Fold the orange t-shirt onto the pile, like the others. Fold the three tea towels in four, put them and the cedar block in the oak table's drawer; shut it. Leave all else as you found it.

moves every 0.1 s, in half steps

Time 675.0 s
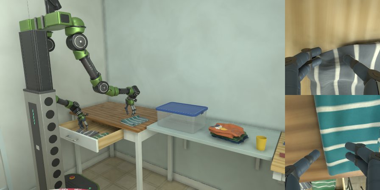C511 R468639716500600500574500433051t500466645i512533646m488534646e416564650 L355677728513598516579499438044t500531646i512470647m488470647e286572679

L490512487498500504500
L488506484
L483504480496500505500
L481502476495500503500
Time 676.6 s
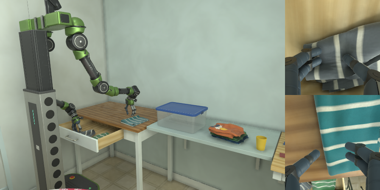C511 R468639716500600500574500433051t500466645i512533646m488534646e416564650 L342679712503600504579500438044t500531646i512470647m488470647e279569672

L476500472494500506500t500501499
L477500469494500506500
L478500471496500505500
L483500480
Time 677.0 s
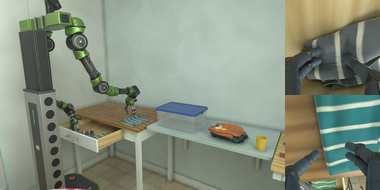C511 R468639716500600500574500433051t500466645i512533646m488534646e416564650 L338679707500600501579501438044t500531645i512470647m488470647e277568670

L491500489498500501500
hold
L499500498t500500501
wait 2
L501500502
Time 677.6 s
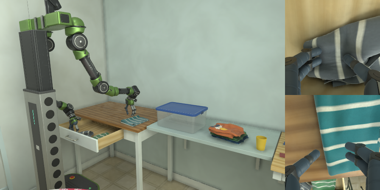C511 R468639716500600500574500433051t500466645i512533646m488534646e416564650 L337679706500600500579500438044t500531646i512470647m488470647e276568670

L504502507
L510502513502500499500i500501500
L513502518503500498500
L518500522505500497500
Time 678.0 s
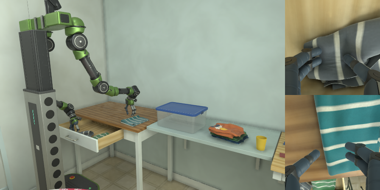C511 R468639716500600500574500433051t500466645i512533646m488534646e416564650 L338680707500600501579501438044t500531646i512470647m488470647e277569671

L520500525504500495500
L521498527506500494500
L521498527508500493500
L521498527508500493500i500499500
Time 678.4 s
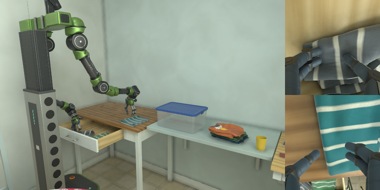C511 R468639716500600500574500433051t500466645i512533646m488534646e416564650 L342680712503600504579500438044t500531646i512470647m488470647e279569672

L521500527506500494500
L521500527506500494500
L520500525508500493500
L520498525508500493500
